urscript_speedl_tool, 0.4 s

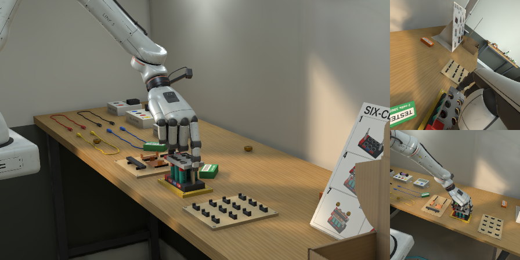R -49 485 1666, 1 100 0, 47 0 -88, 80, tips 21 -2 177, 22 134 178, 9 64 89, -15 61 80, -31 59 72. Camera 567, -1 24 97, 100 3 0

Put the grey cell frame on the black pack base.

speedl(in_tool([0.000, 0.000, 0.023, 0.00, 0.00, 0.00]), a=5)
rq_move(133)
set_thumb([0.000, 0.000, 0.000])
set_index([0.000, 0.000, 0.000])
set_middle([0.000, 0.000, 0.000])
set_ring([0.000, 0.000, 0.000])
set_little([0.000, 0.000, 0.000])
